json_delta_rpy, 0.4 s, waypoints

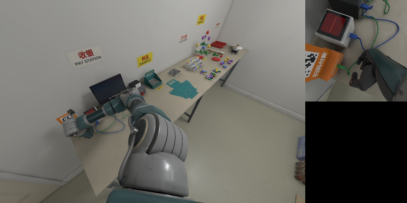R 563 -330 885, 66 15 -74, -51 -63 -58, 14, tips 17 26 107, 17 68 108, 6 43 74, -10 40 66, -22 39 59. Base. Head -83 48. Camera 63 -84 1544, 8 -67 -74, -99 -12 0

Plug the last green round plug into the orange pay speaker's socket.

{"arm": {"position": {"x": -63.4, "y": 38.5, "z": 61.1}, "rotation": {"roll": 0.0, "pitch": 0.1, "yaw": 0.0}, "grip": 0.29, "thumb": {"thumb_x": -2.0, "thumb_y": -10.0, "thumb_z": 1.0}, "index": {"index_x": -1.0, "index_y": 9.0, "index_z": 0.0}, "middle": {"middle_x": -0.1, "middle_y": 0.1, "middle_z": 0.2}, "ring": {"ring_x": 0.0, "ring_y": 0.0, "ring_z": 0.1}, "little": {"little_x": 0.1, "little_y": 0.1, "little_z": 0.4}}, "base": {"forward": -0.1, "left": 0.0, "turn_left": 0.0}}
